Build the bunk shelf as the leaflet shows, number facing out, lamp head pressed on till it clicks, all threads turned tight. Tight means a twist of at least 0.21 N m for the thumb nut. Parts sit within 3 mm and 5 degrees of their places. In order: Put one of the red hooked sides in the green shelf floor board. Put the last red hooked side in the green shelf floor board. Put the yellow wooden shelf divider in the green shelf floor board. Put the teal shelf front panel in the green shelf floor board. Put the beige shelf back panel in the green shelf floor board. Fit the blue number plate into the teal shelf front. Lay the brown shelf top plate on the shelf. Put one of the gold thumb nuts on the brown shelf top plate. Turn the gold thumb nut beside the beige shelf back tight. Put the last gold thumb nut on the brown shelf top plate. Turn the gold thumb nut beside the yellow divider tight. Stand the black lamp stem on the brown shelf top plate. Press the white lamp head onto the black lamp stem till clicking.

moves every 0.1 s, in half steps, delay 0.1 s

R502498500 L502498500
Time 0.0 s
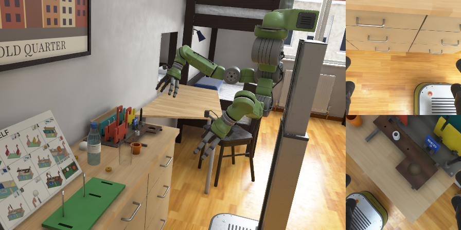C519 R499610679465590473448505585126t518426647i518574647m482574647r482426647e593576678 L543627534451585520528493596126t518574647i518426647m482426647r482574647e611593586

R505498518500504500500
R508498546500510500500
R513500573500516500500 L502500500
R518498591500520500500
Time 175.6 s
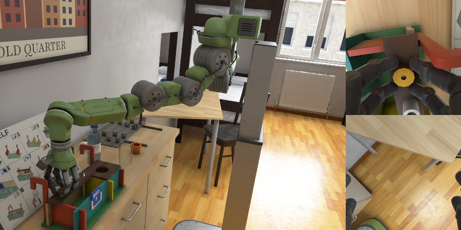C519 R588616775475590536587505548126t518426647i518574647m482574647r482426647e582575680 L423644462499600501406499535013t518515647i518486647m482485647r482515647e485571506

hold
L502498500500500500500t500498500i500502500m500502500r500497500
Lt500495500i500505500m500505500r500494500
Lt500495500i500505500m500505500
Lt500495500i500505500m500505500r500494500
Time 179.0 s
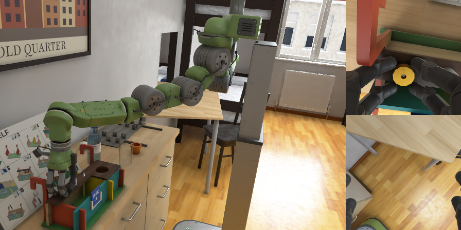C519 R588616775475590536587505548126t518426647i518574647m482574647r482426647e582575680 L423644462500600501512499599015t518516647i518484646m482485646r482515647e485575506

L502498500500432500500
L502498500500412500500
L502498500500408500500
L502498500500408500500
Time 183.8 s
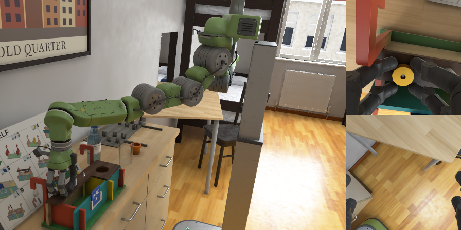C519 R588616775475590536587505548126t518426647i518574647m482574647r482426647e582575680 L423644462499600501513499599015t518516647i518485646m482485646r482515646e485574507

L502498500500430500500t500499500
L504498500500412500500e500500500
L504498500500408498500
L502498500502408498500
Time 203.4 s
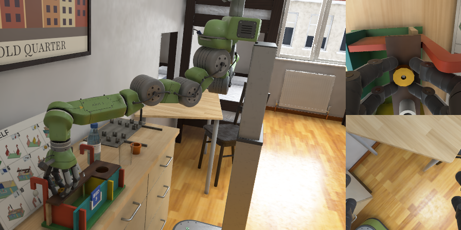C519 R588616775475590536587505548126t518426647i518574647m482574647r482426647e582576680 L423643462500600501406499533013t519514647i518485647m482486647r482514647e484566506

hold
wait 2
L502500500
hold
L502500500
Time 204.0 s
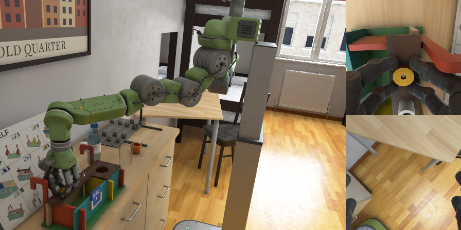C519 R588616775475590536587505548126t518426647i518574647m482574647r482426647e582576680 L423644462500600501406500534013t519514647i518485647m482486647r482514647e484566506

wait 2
Lt500497500i500503500m500503500r500497500
Lt500494500i500505500m500505500r500494500
Li500505500m500505500
Lt500494500i500506500m500506500r500494500
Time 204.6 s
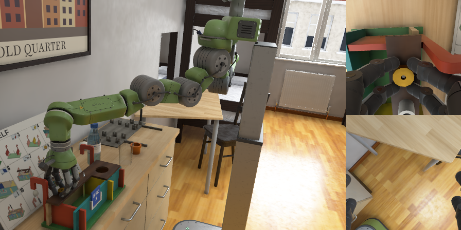C519 R588616775475590536587505548126t518426647i518574647m482574647r482426647e582576680 L423644462500600501406500534005t519510647i518489647m482489647r482510647e484566506

Lt500494500i500506500m500506500r500494500
Li500506499m500506499r500497499
Lt500495497i500508496m500508496r500492496
Lt500490493i500516491m500516491r500484491
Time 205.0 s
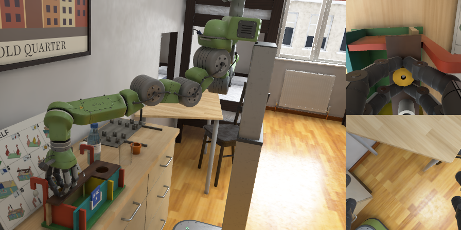C519 R588616775475590536587505548126t518426647i518574647m482574647r482426647e582576680 L423644462500600501406500534000t519506647i518492647m482493647r482508647e484566506

L502498500500502500500t500485491i500522487m500522487r500477487
L502498500500514500500
L502498500500532502500r500478488
L502498500500564502500
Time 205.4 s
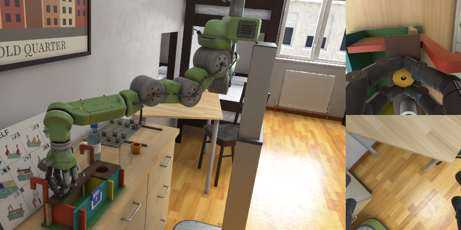C519 R587616775475590536587505548126t518426647i518574647m482574647r482426647e582576680 L423644462500600501408500540000t519504645i518494646m482495645r482506646e484566506

L502498500500592500500
L502498500500606500500
L502498500500610502500
L502498500500612502500
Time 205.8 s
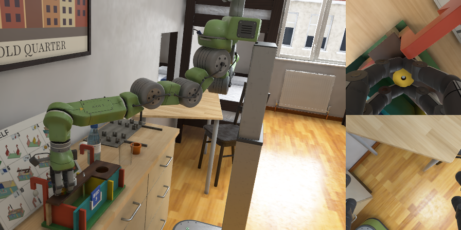C519 R587616775475590536587505548126t518426647i518574647m482574647r482426647e582576680 L423644462500600501462499593000t519504645i518494646m482495645r482506646e484570506

L502496500500606502500
L502496500500570500500
L502498500500528500500
hold
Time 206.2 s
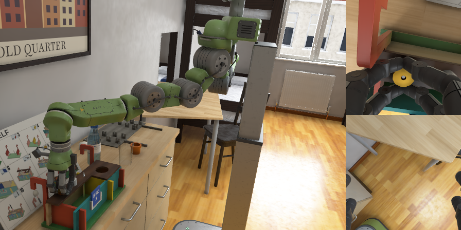C519 R587616775475590536587505548126t518426647i518574647m482574647r482426647e582576680 L423644462500600501513499599000t519504645i518494646m482495645r482506646e485572506

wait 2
Lt499491495i500515492m500514493r500484492
Lt499501499i500503497m500502498r500497497
Lt499509501i500493500m500492501r500507500
Lt500509501i500492501m500491501r500508501
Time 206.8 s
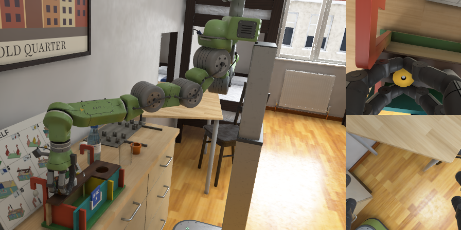C519 R588616775475590536587505548126t518426647i518574647m482574647r482426647e582576680 L423644462500600501514499599000t519505645i518493646m482495645r482507646e485572506

Lt500508501m500491501
Lt500504501i500496501m500493501
Lt500501500m500498500
L502498500500496500500
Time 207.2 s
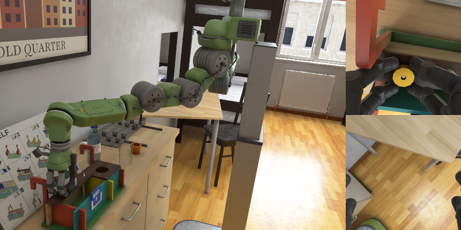C519 R588616775475590536587505548126t518426647i518574647m482574647r482426647e582576680 L423644462500600501514499599013t519515647i518486646m482485646r482514647e485572506

L502498500500466500500m500501500
L502498500500430500500
L502498500500412500500
L502498500500408500500
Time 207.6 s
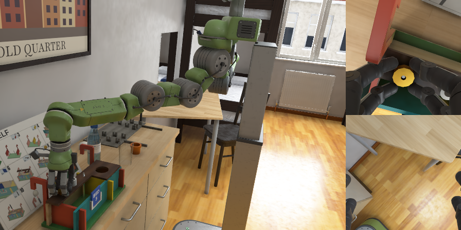C519 R588616775475590536587505548126t518426647i518574647m482574647r482426647e582576680 L423644462500600501480499598013t519515646i518485647m482485646r482514647e484569506

L502498500500408500500
L504498500500408498500
L502498500500408498500
L502500500500412500500
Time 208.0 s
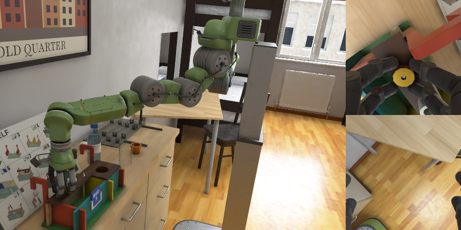C519 R588616775475590536587505548126t518426647i518574647m482574647r482426647e582576680 L423644462500600501428499570013t519515646i518485647m482486646r482514647e484566506

L502500500500442500500
L502498500
L502498502500496500500
hold
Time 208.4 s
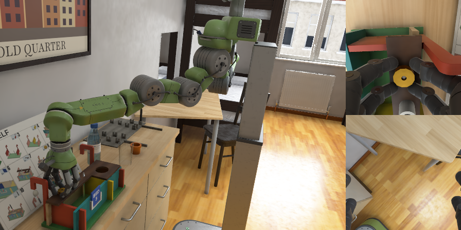C519 R588616775475590536587505548126t518426647i518574647m482574647r482426647e582576680 L423644462500600501406500534013t519515646i518485647m482486646r482514647e484566506

L502498500
Lt500498500i500502500m500502500r500497500
Lt500496500i500505500m500504500r500494500
Lt500496500m500504500
Lt500496500i500505500m500504500r500494500
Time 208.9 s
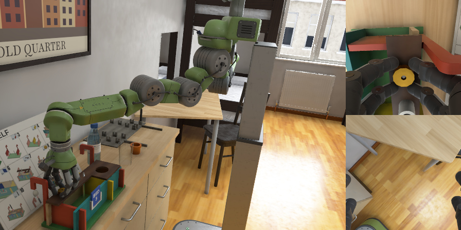C519 R588616775475590536587505548126t518426647i518574647m482574647r482426647e582576680 L423644462500600501406500534008t519512646i518488647m482488646r482511647e484566506

Lt500496500i500505500m500504500r500499499
Lt500495500i500505500m500505500
Lt500498499i500504498m500504498r500493497
Lt500493496i500512494m500511494r500485494
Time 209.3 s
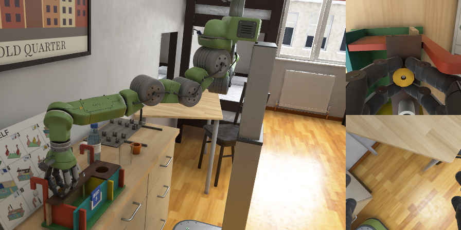C519 R588616775475590536588505548126t518426647i518574647m482574647r482426647e582576680 L423644462500600501406500534001t519509647i518491647m482491647r482510647e484566506

L502498500500504500500t500490495i500516492m500515492r500481492
L502498500500534502500
L502496500500570502500i500513493
L502496500500588502500
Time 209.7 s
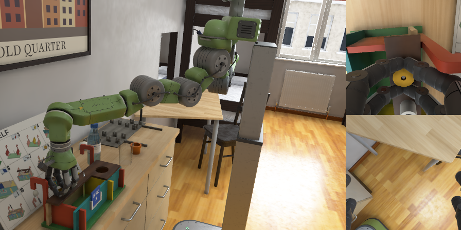C519 R587616775475590536588505548126t518426647i518574647m482574647r482426647e582576680 L423644462499600501413499549000t519506645i518494646m482494645r482506646e484567506

L502498500500592500500t499492496i500514493m500513494r500483492
L502496500500592500500t499491495i500516491m500515492r500481490
L502496500500592502500t500489494i500519490m500517491r500479489
L502496500500594502500i500519489m500518491r500479488
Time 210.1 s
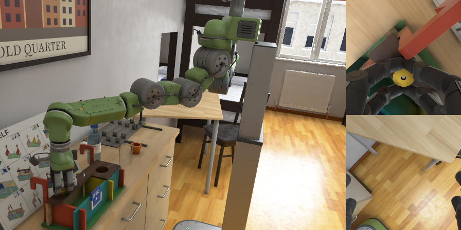C519 R587616775475590536588505548126t518426647i518574647m482574647r482426647e582576680 L423644462500600501462499593000t519506645i518494645m482494645r482505646e484570506

L502496500500590502500t500489494
L502496500500558502500
L502496500500522500500
Le504546502
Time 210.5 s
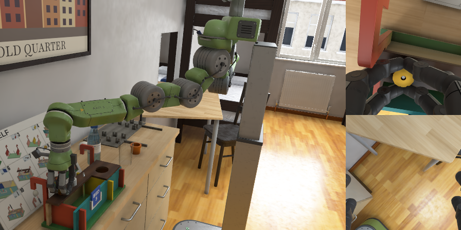C519 R588616775475590536587505548126t518426647i518574647m482574647r482426647e582576680 L423644462499600501513499599000t519505645i518494645m482495645r482505646e485572506

Le506546502
Lt499488494i500520489m500518490r500478488
hold
hold
L502494500t500488494
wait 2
Lt500489494i500518490m500517491r500480489
Lt500496497i500509495m500508496r500490494
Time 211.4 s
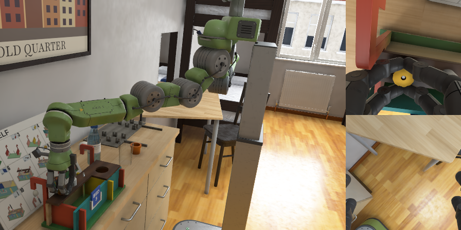C519 R587616775475590536587505548126t518426647i518574647m482574647r482426647e582576680 L423644462500600501513499599000t519506645i518494645m482495645r482506646e484571506

Lt500505501i500497500m500496501r500503500
Lt499509502i500491501m500491502r500509501
hold
Li500492501m500493501r500507500
Li500497501m500497501r500503500
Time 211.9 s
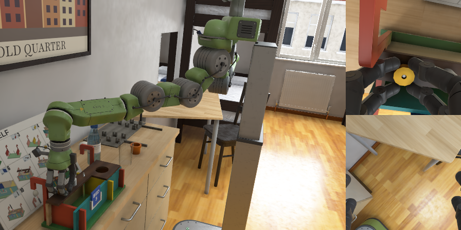C519 R588616775475590536587505548126t518426647i518574647m482574647r482426647e582576680 L423643462500600501513499599012t518514647i518486646m482486646r482514647e484571506

Lm500499500r500501500
L504500500500484500500
L504500500500448500500i500501500
L502498500500420500500
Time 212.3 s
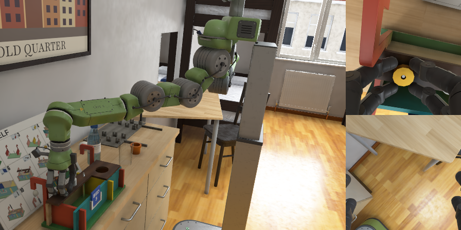C519 R587616775475590536587505548126t518426647i518574647m482574647r482426647e582576680 L423644462500600501497499600013t518515647i518485647m482485646r482515647e485570506

L502498500500408500500
L502498500500408500500
L502500500500408500500
L502498500500408498500
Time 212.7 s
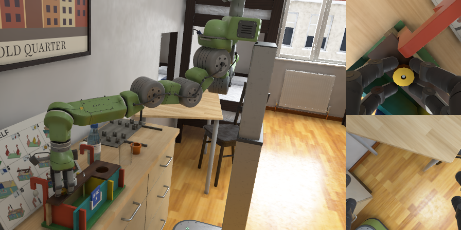C519 R588616775475590536588505548126t518426647i518574647m482574647r482426647e582576680 L423644462499600501442499581013t518515647i518485647m482485646r482515647e484567506

L502498500500408498500
L502498502500424500500
L502498500500460500500
Le508556506
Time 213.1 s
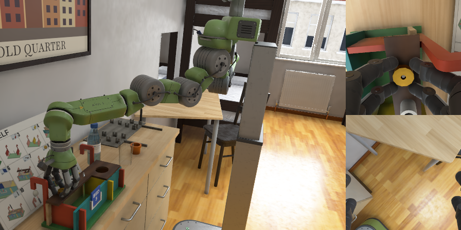C519 R588616775475590536587505548126t518426647i518574647m482574647r482426647e582576680 L423644462500600501406499534013t518515647i518485647m482485646r482515647e484566506

L502498500
hold
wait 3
L502500500
hold
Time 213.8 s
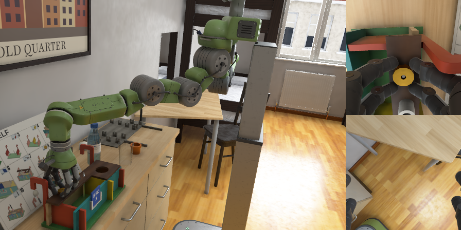C519 R588616775475590536587505548126t518426647i518574647m482574647r482426647e582576680 L423644462500600501406499534013t518515647i518485647m482485646r482515647e484566506

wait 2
Lt500494500i500506500m500505500r500495500
hold
Lt500494500i500506500m500505500r500495500
Lt500499500i500506500m500505500r500495500
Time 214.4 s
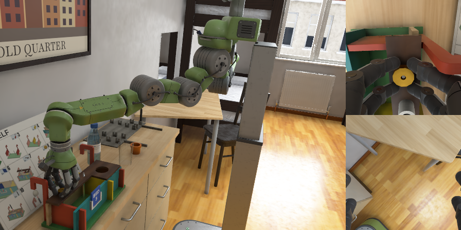C519 R588616775475590536588505548126t518426647i518574647m482574647r482426647e582576680 L423644462500600501406499534004t518510647i518490647m482489647r482511647e484566506

L504500500500506500500i500502499m500501500r500495500
L504500500500522500500t500497499i500503499m500502499r500498499
L502500500500548500500t500491496i500510495m500509495r500491495
L502500500500578502500t500485494i500519491m500517492r500482491
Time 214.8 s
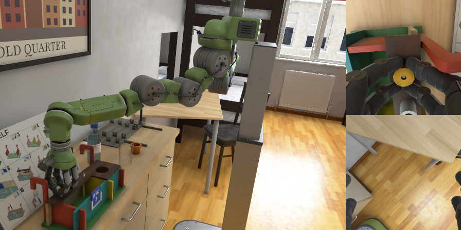C519 R588616775475590536587505548126t518426647i518574647m482574647r482426647e582576680 L423644462500600501408499540002t518510647i518491647m482490647r482510648e484566506

L502498500500600502500t500485492i500522488m500519490r500479489
L502496500500608502500t500485492i500522488m500519490r500480489
L502496500500612502500m500517491
L502496500500612502500t499488494r500484491
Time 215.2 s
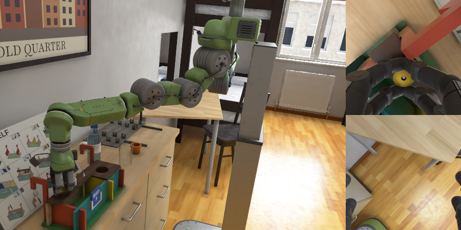C519 R587616775475590536587505548126t518426647i518574647m482574647r482426647e582576680 L423645462500600501463499593000t520503645i518497645m482497644r482503644e485570506

L502496500500590502500
L502496502500548500500r500483491
Li500520489m500517491
hold
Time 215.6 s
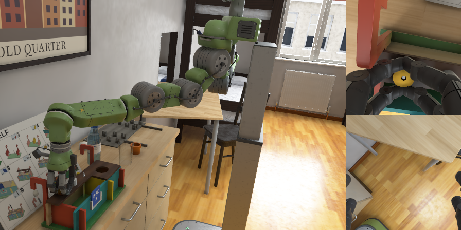C519 R587616775475590536587505548126t518426647i518574647m482574647r482426647e582576680 L423645462500600501513499599000t520502645i518497645m482497644r482503644e485572506

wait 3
Lt499493496i500514492m500511494r500488494
Lt499503499i500501498m500499499r500500499
Lt499511502i500491501m500490502r500510502
Lt499512502i500489502m500488503r500512503
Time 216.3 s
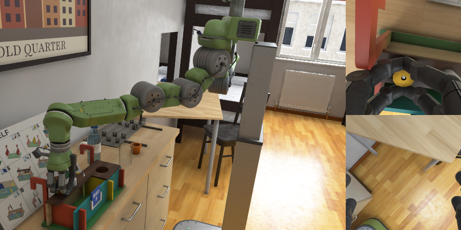C519 R587616775475590537587505548126t518426647i518574647m482574647r482426647e582576680 L423645462500600501513499599000t520503645i518496645m482497644r482503644e485572506

Lt499511502i500488502m500488503r500513503
Lt499504501
Li500498500m500498500r500502500
L502498498500496500500t500499500i500501500m500501500r500499500
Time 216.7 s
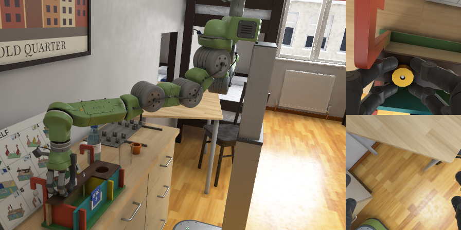C519 R588616775475590536588505548126t518426647i518574647m482574647r482426647e582576680 L423644462500600501514499599016t518516647i518484647m482484647r482517647e484572506

L502498498500466500500
L502498500500430500500
L502498500500412500500t500499500r500499500
L502498500500408500500
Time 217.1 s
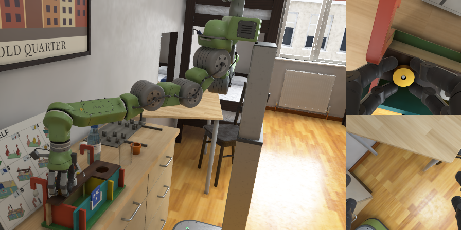C519 R588616775475590536588505548126t518426647i518574647m482574647r482426647e582576680 L423644462500600501480499598014t518515647i518485647m482485647r482515647e484569506

L502498500500408500500
L504500500500408498500
L502498500500408498500
L502498500500412500500
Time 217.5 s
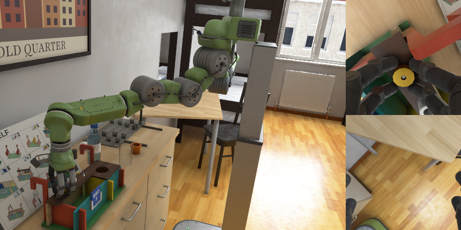C519 R588616775475590536587505548126t518426647i518574647m482574647r482426647e582576680 L423644462500600501428499570013t518514647i518485647m482485647r482515647e484566506

L502498502500442500500
hold
hold
L502500500500500500500
